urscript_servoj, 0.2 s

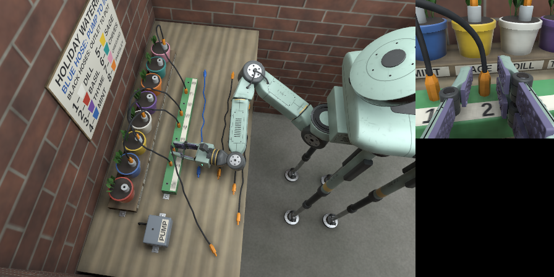R joints 34 108 -96 129 -158 98 107, 793 151 71, 98 -15 -14, -15 -99 0, 28. Torso joints 490. Base. Camera 601 621 1131, 6 -45 -89, -99 -13 0
servoj([0.5944, 1.8851, -1.6710, 2.2431, -2.7636, 1.7085, 1.8637])
rq_move(196)
set_torso([0.490])
set_base([0.000, 0.000, 0.0000])

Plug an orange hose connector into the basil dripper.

servoj([0.5831, 1.9012, -1.6003, 2.2789, -2.6394, 1.7768, 1.8564])
